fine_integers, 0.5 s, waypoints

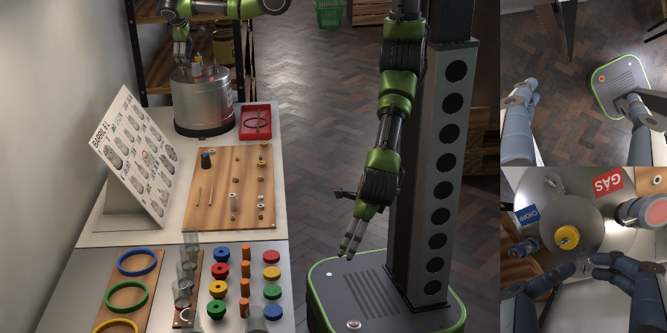R 561 -488 244, -2 -5 -100, 41 91 -5, 19, tips 0 -19 129, 12 18 131, -12 17 130. L 240 339 12, 21 -27 -94, -52 -84 12, 126, tips 0 75 145, 12 -74 147, -12 -74 147. Base. Camera 670 1498 868, -14 -87 -47, -98 19 -6
56063,-48800,24419,-6587,-30569,797,1938,0,-1879,12939,1152,1795,13068,-1152,1741,13038,24004,33925,1186,28025,-7710,4127,12610,0,7518,14543,1152,-7409,14653,-1151,-7409,14653,0,0,0

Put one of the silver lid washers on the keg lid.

55893,-48868,22906,-6769,-30529,797,1971,0,-1872,12908,1151,1727,13037,-1152,1753,13030,24032,33925,1179,28032,-7713,4121,12610,0,7519,14543,1152,-7410,14652,-1151,-7410,14652,8,-9,-3
